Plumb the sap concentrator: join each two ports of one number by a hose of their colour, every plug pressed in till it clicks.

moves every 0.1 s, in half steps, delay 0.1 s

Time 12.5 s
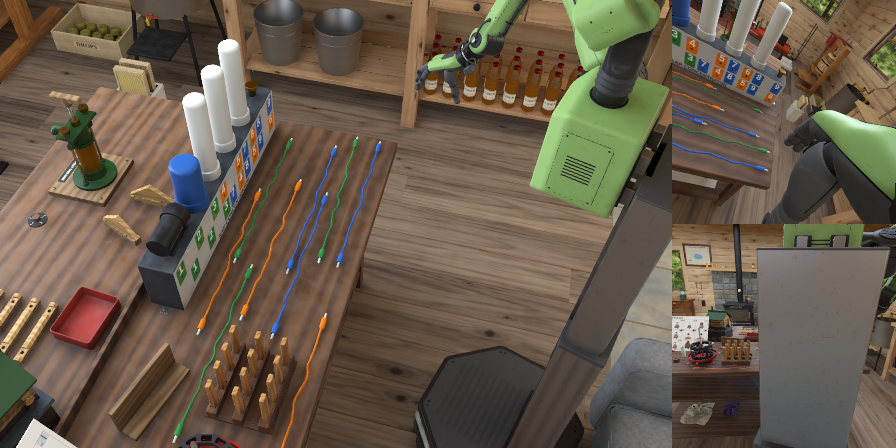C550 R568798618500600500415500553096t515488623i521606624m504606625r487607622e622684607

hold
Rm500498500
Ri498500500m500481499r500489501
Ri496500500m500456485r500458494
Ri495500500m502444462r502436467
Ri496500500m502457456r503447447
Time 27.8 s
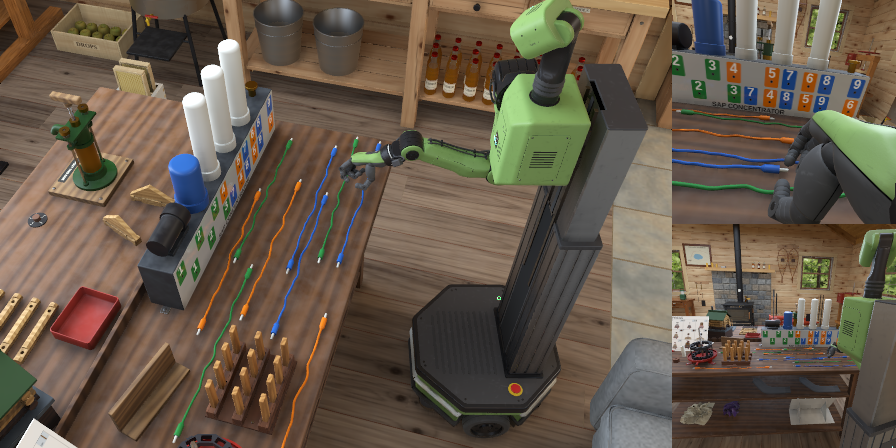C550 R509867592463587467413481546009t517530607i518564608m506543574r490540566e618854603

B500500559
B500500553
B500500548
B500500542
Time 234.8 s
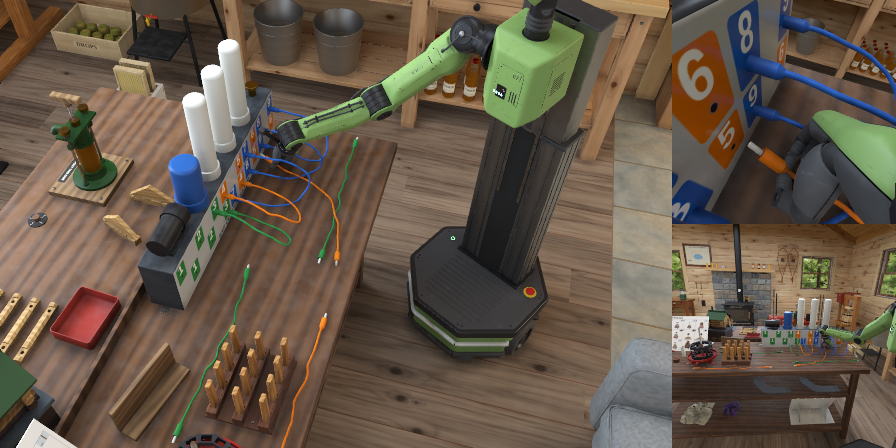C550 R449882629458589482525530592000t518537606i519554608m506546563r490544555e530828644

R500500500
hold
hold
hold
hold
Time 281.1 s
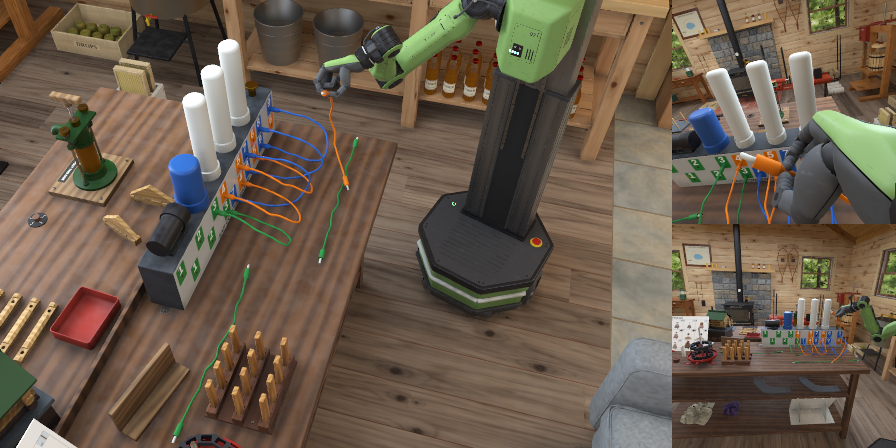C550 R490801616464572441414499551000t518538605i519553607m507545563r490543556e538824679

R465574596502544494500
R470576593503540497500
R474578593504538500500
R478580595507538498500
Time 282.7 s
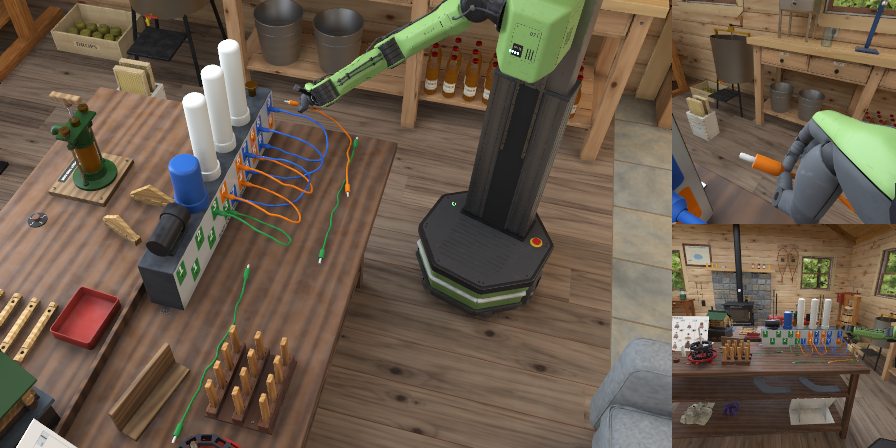C550 R468871686456589509516498599000t518538606i519554607m507545563r490543556e542826702

R471538431475510497500
R468516440480502503500
R473506453483500504500
R478502462488500504500t502513493i503487492
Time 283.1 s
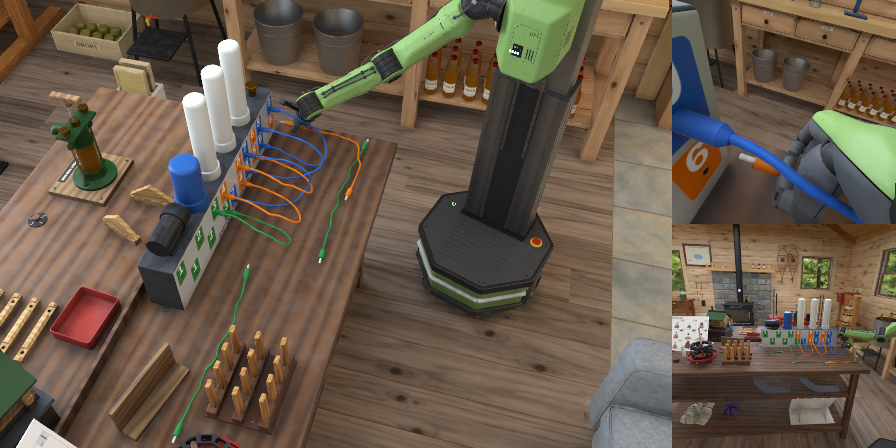C550 R463882673463593498527512596000t518538606i519554608m507545563r490543556e539825684

R483502467490500503500t502515492i503486491
R489500479493500502500
hold
Ri503485491
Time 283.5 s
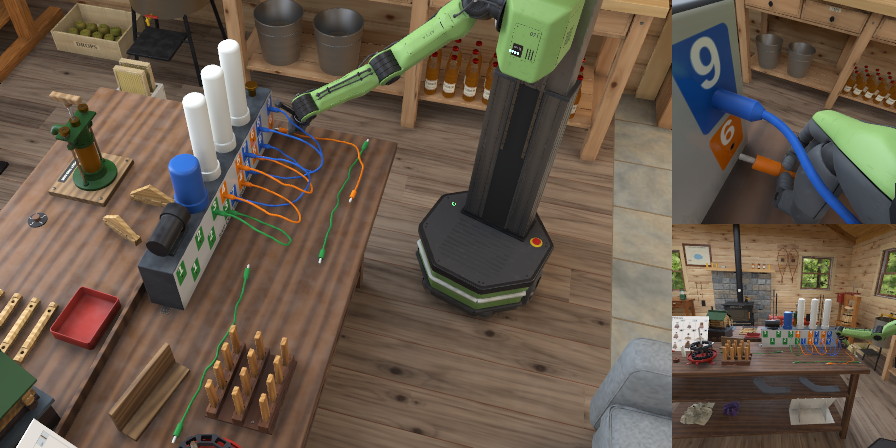C550 R459883667461592491526520594000t518538606i519554608m507545563r490543556e537822678

hold
Rt502515491
Ri503485490
hold
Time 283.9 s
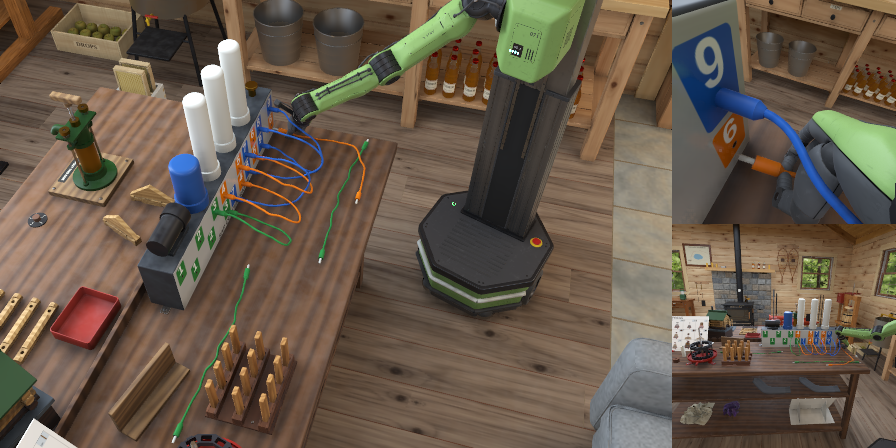C550 R459883666461591491526521594000t518538606i519554608m507545563r490543556e537822678

hold
hold
hold
R502496507501510498500
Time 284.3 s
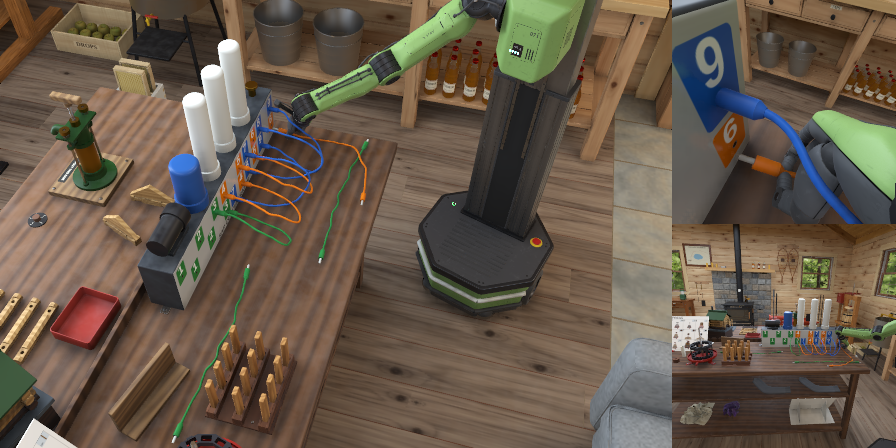C550 R459883666461591491526521594000t518538606i519554608m507545563r490543556e537822678

R500492511500518496500
R494492510499516497500
R488496508498508499500
R486500508497502501500
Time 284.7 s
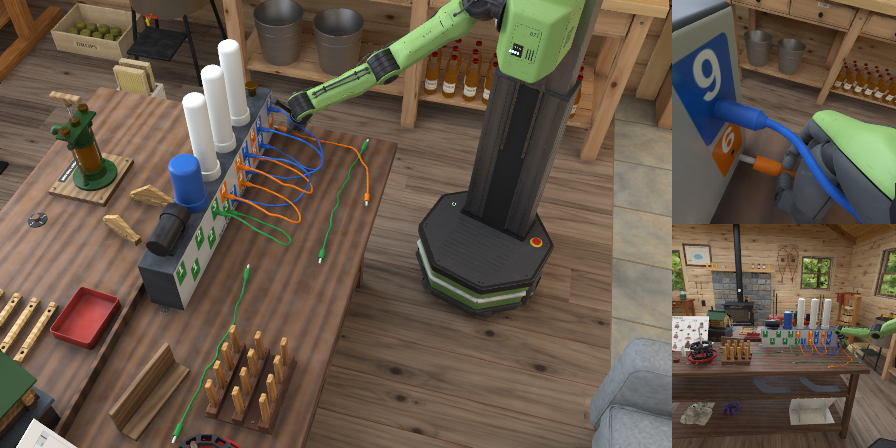C550 R458882668461592493535521591000t518538606i519554608m507545563r490543556e534818675

R485498505497500501500
R490496503500498506500
R496492500502496511500
R498490499502496516500
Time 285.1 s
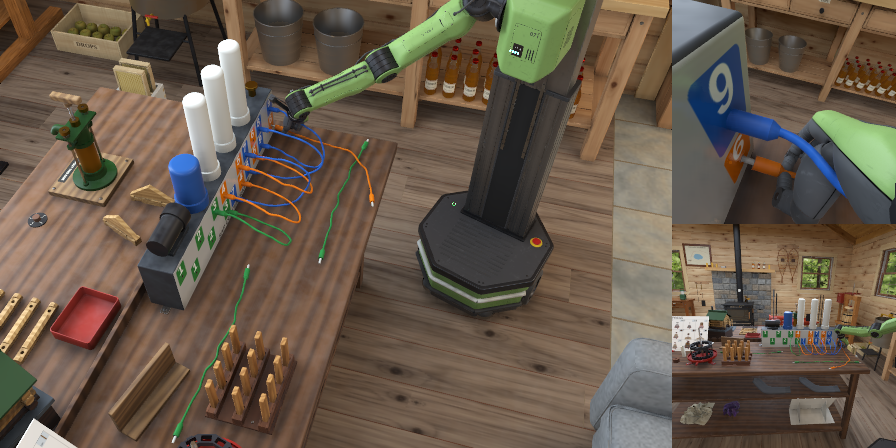C550 R456881668459591492534523591000t518538606i519554608m507545563r490543556e534818676

R496486499502496518500
R496482499499496519500
R494482500499496519500
R490484505499496513500
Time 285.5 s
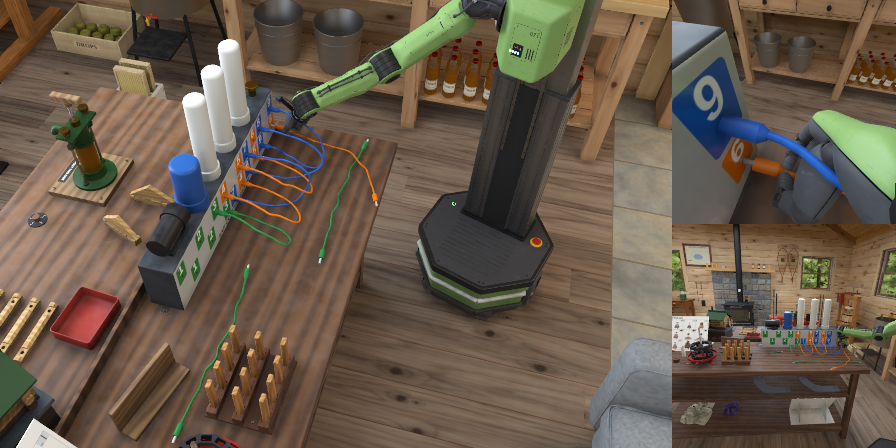C550 R456880668449586491528526592000t517538606i519554608m507545563r490543556e537823682

R488486508
R493488508501500503500
R493492506
hold
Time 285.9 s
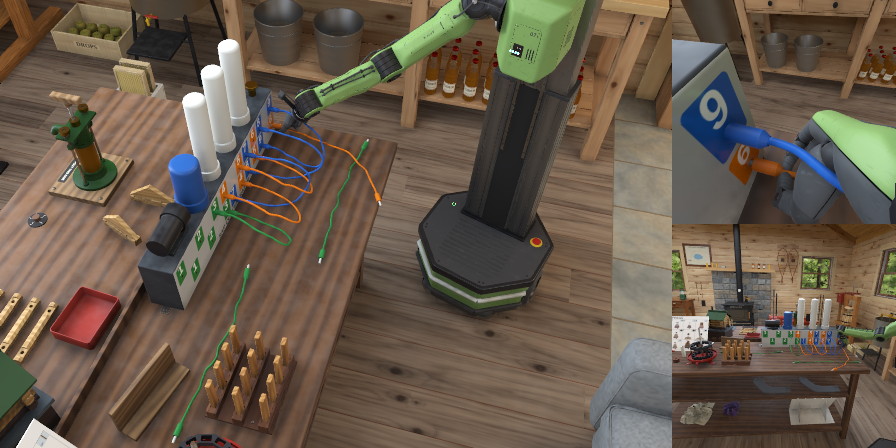C550 R454878668445583490525528593000t517538606i519554609m507545563r490543556e538824685

hold
hold
hold
hold
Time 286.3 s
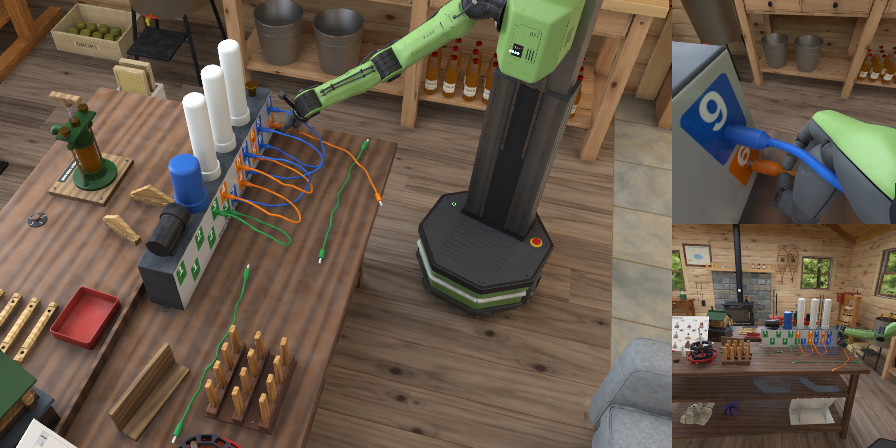C550 R454878668444582490525528593000t517538606i519554609m507545563r490543556e538824685

hold
hold
hold
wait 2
R488494504
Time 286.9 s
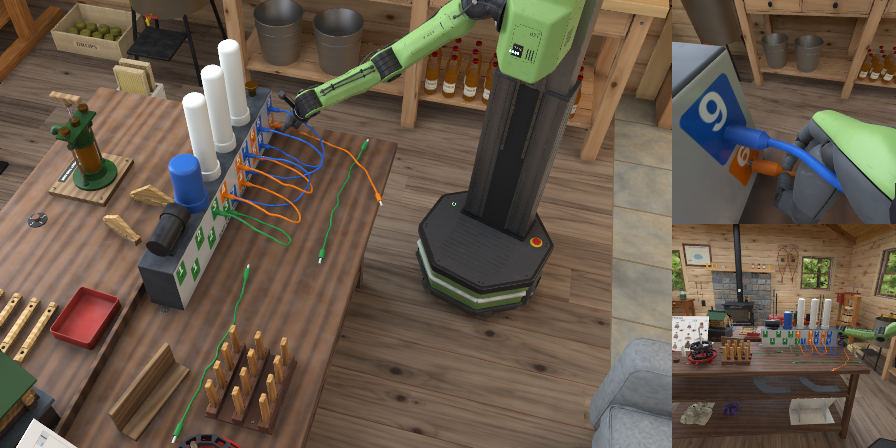C550 R454878668444582490525528593000t517538606i519554609m507545563r490543556e538824685

R481494504497502501500
R478494500495502502500
R476498501
R476500506
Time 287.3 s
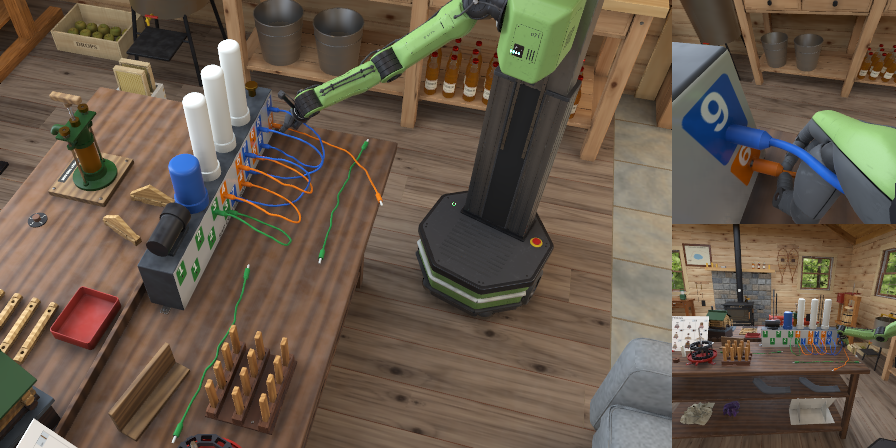C550 R454878668444582490525529592000t517538606i519554609m507545563r490543556e538824684

R477498510
R479496509
R483494504
hold
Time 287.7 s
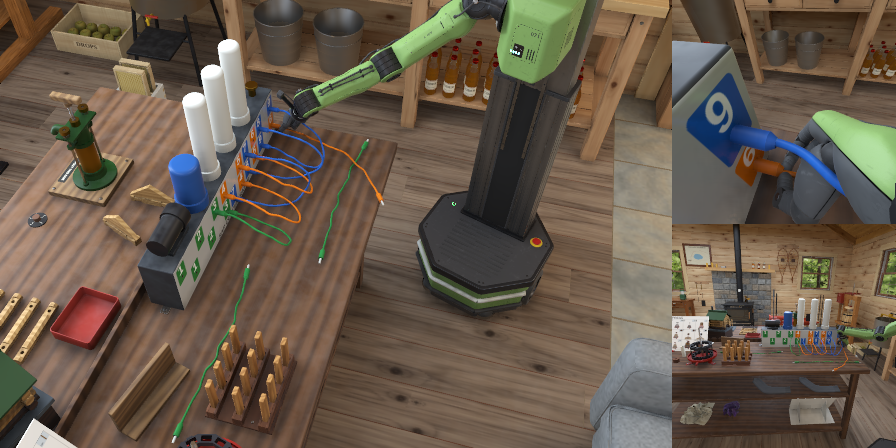C550 R453878668443582489525530592000t517538606i519554609m507545563r490543556e537823684

hold
hold
R492494503501500498500t502513492i503486490
R501494503t501505497i501495495m500498503r500498504
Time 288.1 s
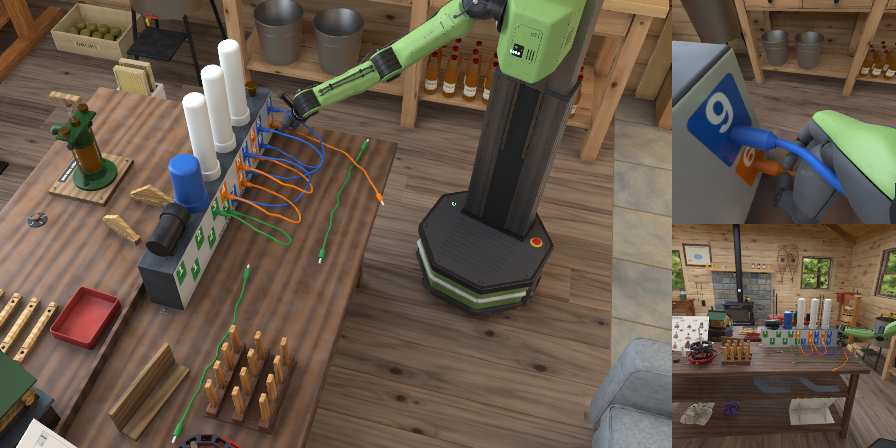C550 R453878669443582489525530592000t517538606i519554609m507545563r490543556e538823684

R504496501501500498500t501496501i500506498m500499507r500497507
R507498498501500498500t500492501i499510499r500499506
R510496497t501491501i499510499m500500505r500499506
R510494497501500498500t500492500r500500504
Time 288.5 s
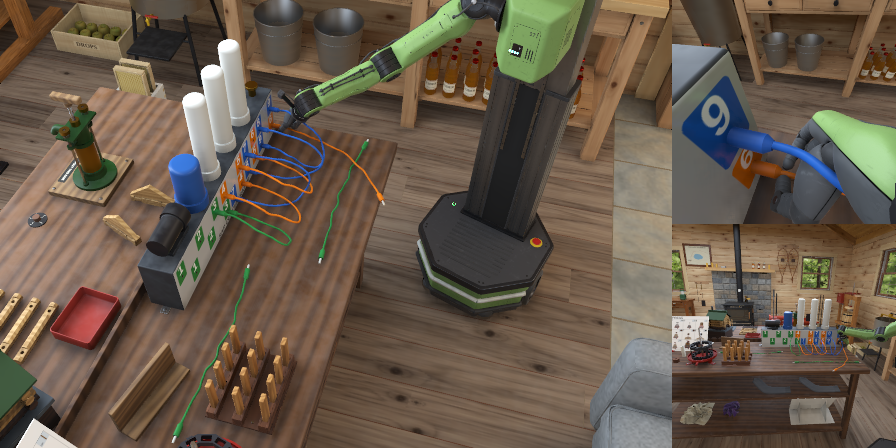C550 R454878669443582490525529592004t518533607i518561607m507543569r490541562e538824685

R510482497503500497500i500502500m500500504
R514468501507502498500
R528438506510508495500
R538412508513510494500
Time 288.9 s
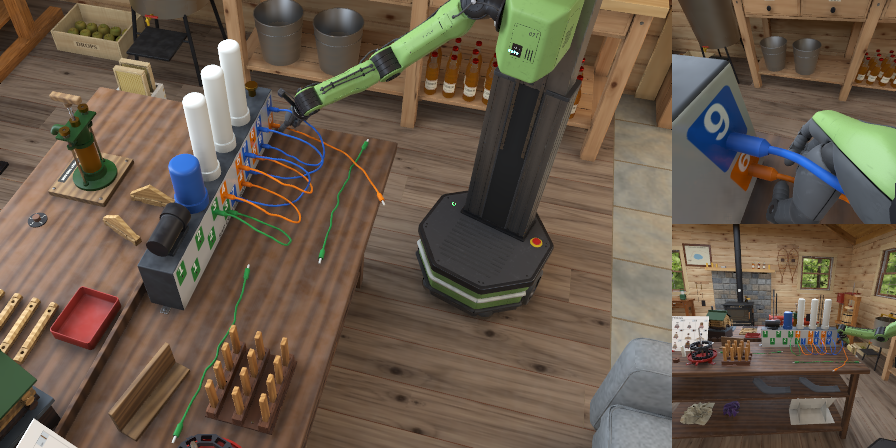C550 R455875669445583493527526593012t518527607i518565607m507543573r490540566e538824686

R542396491513494501500t500500499
R543400467509472510500t500501500
R540422441502456511500
R534446423498446510500t500501500i500499500
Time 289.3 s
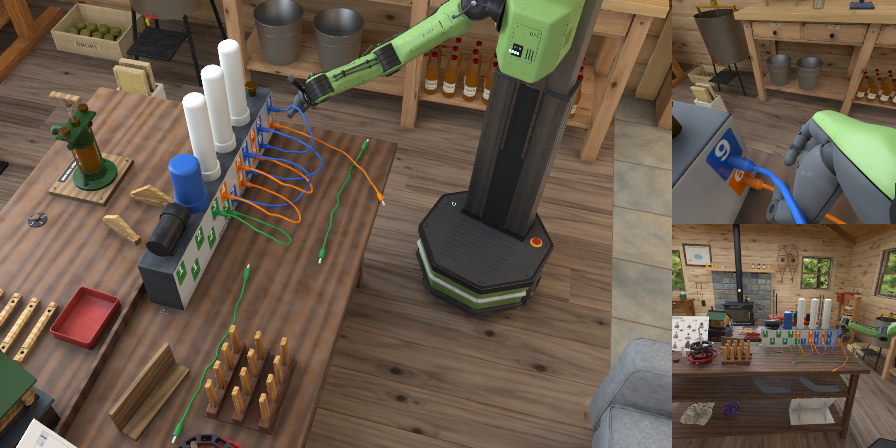C550 R463856665444582493517520596011t518528606i518565607m507543574r490540566e538824691

R534470412494442509500t500501500
R538484408493442508500
R546494404491444507500
R554500401492444505500
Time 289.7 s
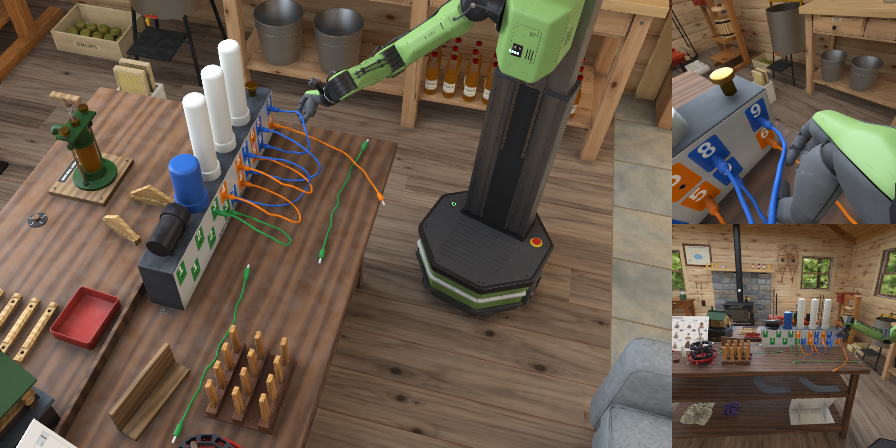C550 R470850647447578468477523594009t517530606i518564607m507543574r490540566e542828695

R565508399492444503500
R576512399491446501500
R586516405490450498500
R592514412491456496500
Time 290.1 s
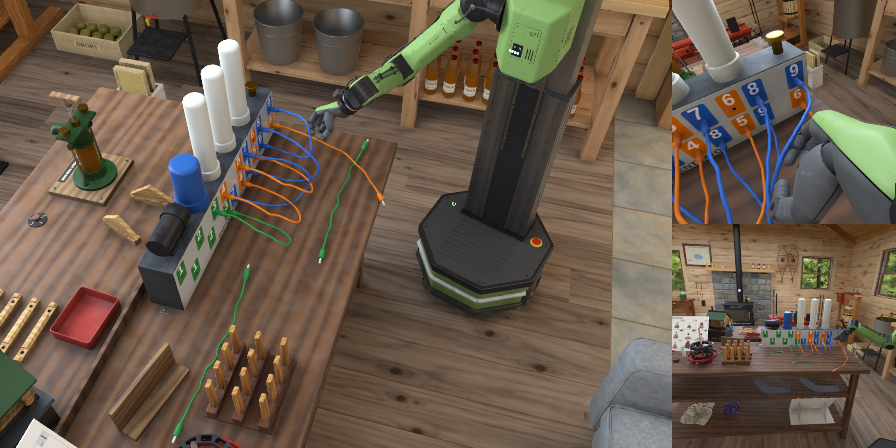C550 R485851626462574445443528577010t517530606i518564608m507543574r490540566e550835693

R588516429491466495500
R574514447492476493500
R546510471495486496500
hold
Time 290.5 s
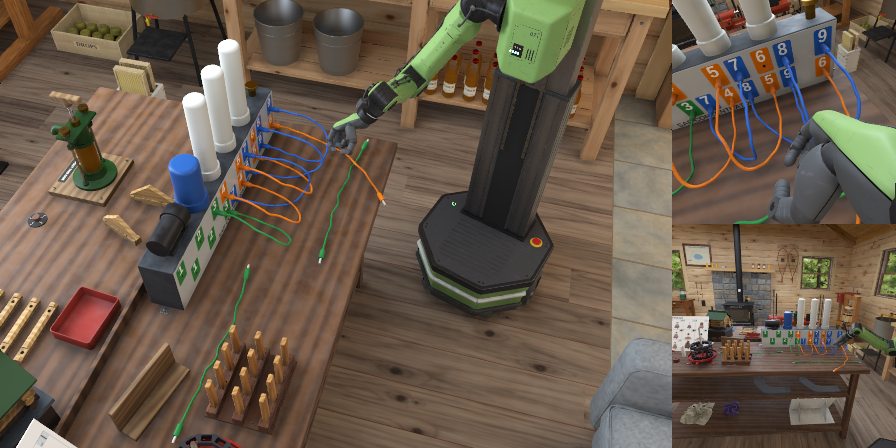C550 R502854613479572434429535561009t517529606i518564607m507543574r490540566e560842689

R503500497
hold
hold
R501500498
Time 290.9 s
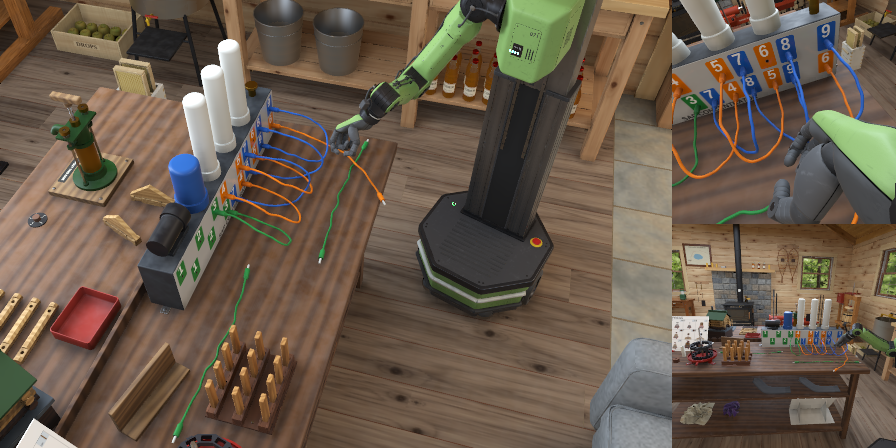C550 R503854612480572433428535560009t517529606i518564607m507543574r490540566e561843688

B504500500
B516500500
B529500500
B534500500
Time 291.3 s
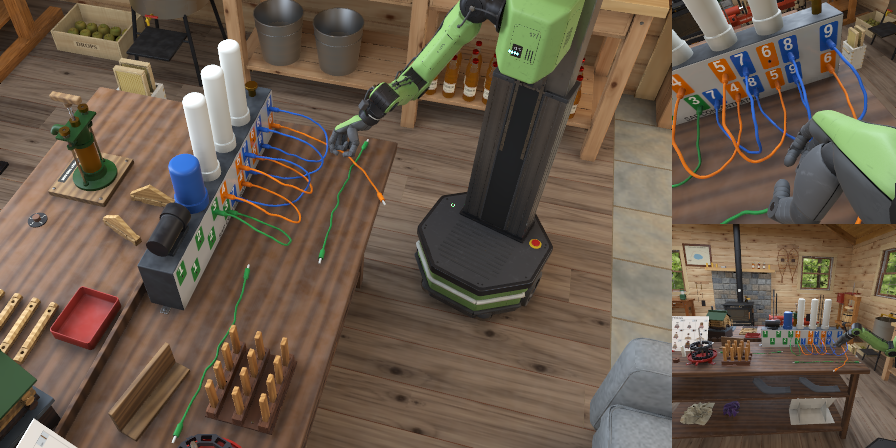C550 R501853610479571433428535560009t517529606i518564607m507543574r490540566e560843686

B527500500
hold
hold
hold
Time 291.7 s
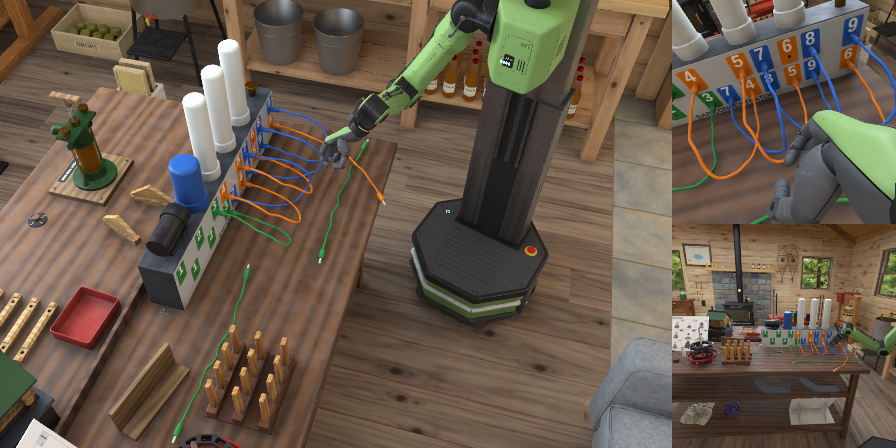C550 R495854600480572434428535560009t517529606i518564607m507543574r490540566e554843677

R503498503500500500500
hold
hold
hold
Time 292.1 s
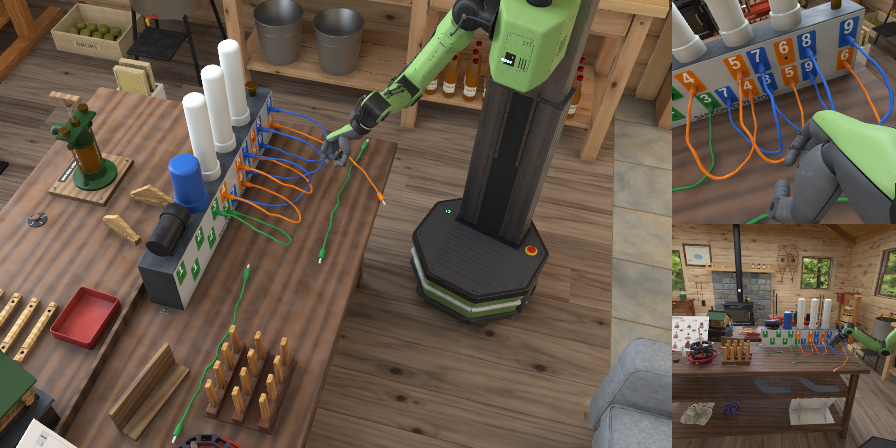C550 R496854602480572434428535560009t517529606i518564607m507543574r490540566e555843678

hold
hold
hold
R518506498507482505500
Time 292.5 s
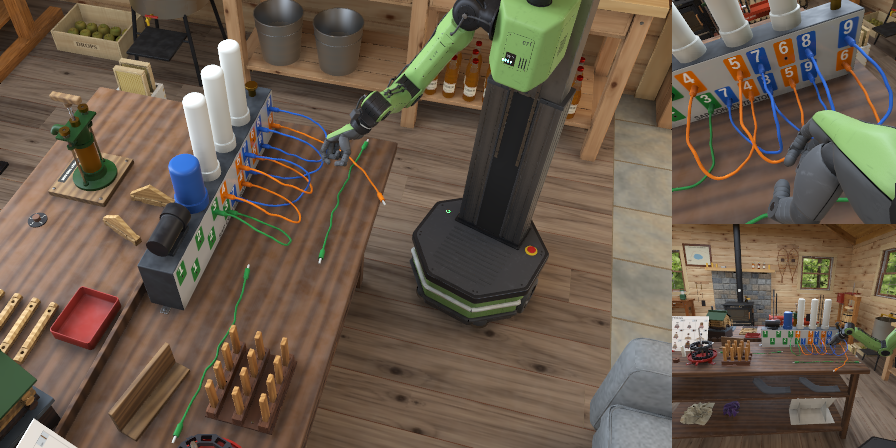C550 R496854602480572434428535560009t517529606i518564607m507543574r490540566e554843678

R537512499513462511500
R548516499518452515500
R546516498519450518500
R543516500521450519500
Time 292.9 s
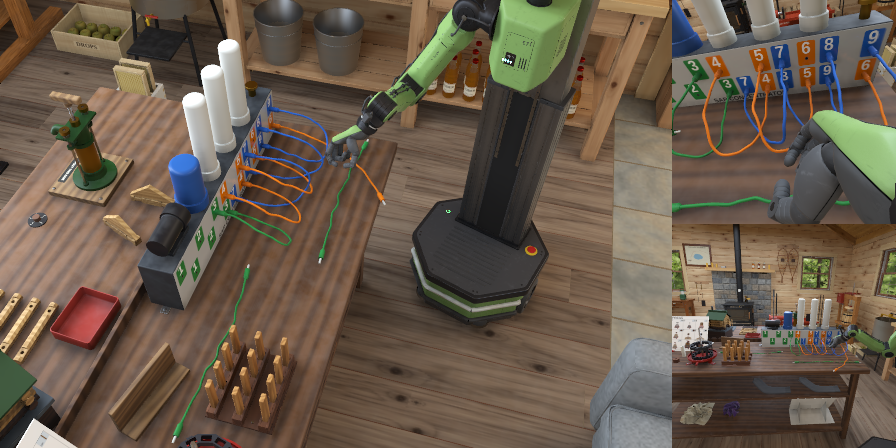C550 R504857602491578438410521539009t517529606i518564607m507543574r490540566e559845684

R544516502520450521500
R545516505520452521500
R546518507520452521500
R546520507519452522500
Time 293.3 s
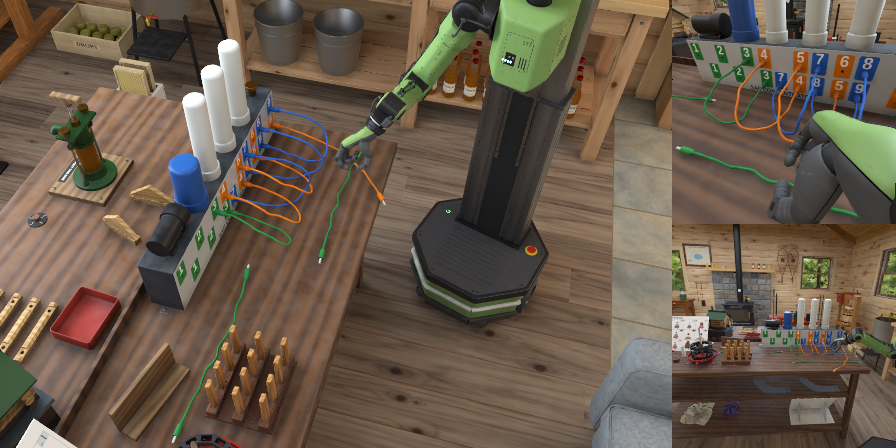C550 R512860603499585447401506512009t517529606i518564607m507543574r490540566e564847689

R548522510519452522500
R549526513521454523500
R548530514521454523500
R545540516521458519500
